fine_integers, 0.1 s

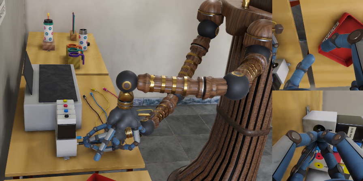R 903 230 55, 97 -10 -23, 9 -72 69, 1, tips 0 -11 179, 8 -1 178, 0 9 179, -12 1 179. L 816 460 170, 0 0 -100, -56 83 0, 25, tips 0 23 163, 143 0 160, 0 -23 163, -146 0 158. Base. Camera 1214 1594 959, -33 -85 -41, -94 32 9
90350,22966,5534,19981,7100,15062,59,0,-1094,17899,838,-81,17824,-2,925,17932,-1215,117,17904,81637,45980,17049,9217,-30030,-6,2549,0,2253,16304,14306,-6,16022,10,-2256,16327,-14564,0,15754,0,0,0

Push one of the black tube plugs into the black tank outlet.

91210,22786,5094,20012,7115,15043,0,0,103,17192,-826,12,16818,-7,-936,16763,581,8,16810,81692,45972,16993,9213,-30021,-1,2567,0,2202,16310,14711,-6,15621,18,-2269,16322,-14553,0,15766,0,0,0
